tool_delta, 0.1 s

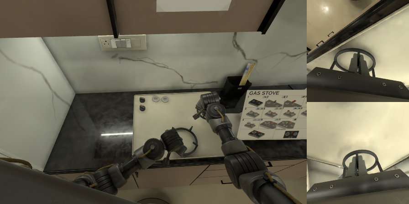R 313 694 495, 22 93 28, -77 -1 64, 6. L 121 724 298, 22 94 25, -75 0 66, 6. Base. Camera 770, 0 76 65, 100 0 0

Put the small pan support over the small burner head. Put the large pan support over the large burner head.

R522462461496495492494 L500515465497496496494 B500500500
